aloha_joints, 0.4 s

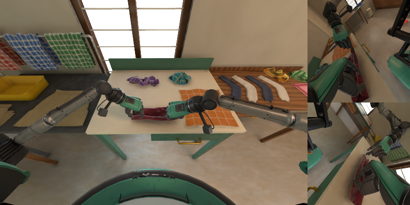R joints 56 63 -78 123 75 -43 -40, 374 -96 927, 26 0 -96, 0 100 0, 0, tips 16 40 122, 16 55 123, 7 45 63, -10 43 56, -22 42 51. L joints 35 47 -47 111 81 -70 -45, 382 90 930, 1 -1 -100, 0 100 -1, 17, tips 15 -24 125, 15 -69 126, 6 -43 74, -10 -40 66, -21 -39 59. Torso joints 340. Base. Head 0 48. Camera 96 0 1392, 64 0 -77, 0 -100 0
[0.618, 0.822, -0.816, 1.944, 1.420, -1.227, -0.788, 0.18, 0.015, -0.024, 0.125, 0.015, -0.069, 0.126, 0.006, -0.043, 0.074, -0.010, -0.040, 0.066, -0.021, -0.039, 0.059, 0.982, 1.101, -1.354, 2.155, 1.314, -0.759, -0.690, 0.00, 0.016, 0.040, 0.122, 0.016, 0.055, 0.123, 0.007, 0.045, 0.063, -0.010, 0.043, 0.056, -0.022, 0.042, 0.051, 0.340, 0.000, 0.000, 0.000, 0.001, 0.839]

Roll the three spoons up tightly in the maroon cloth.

[0.618, 0.822, -0.816, 1.944, 1.420, -1.227, -0.788, 0.18, 0.015, -0.025, 0.124, 0.015, -0.068, 0.126, 0.006, -0.043, 0.075, -0.010, -0.040, 0.066, -0.021, -0.039, 0.059, 0.972, 1.029, -1.369, 2.050, 1.415, -0.801, -0.771, 0.00, 0.016, 0.048, 0.120, 0.018, 0.047, 0.121, 0.007, 0.045, 0.063, -0.010, 0.043, 0.056, -0.021, 0.042, 0.051, 0.340, 0.000, 0.000, 0.000, 0.001, 0.839]
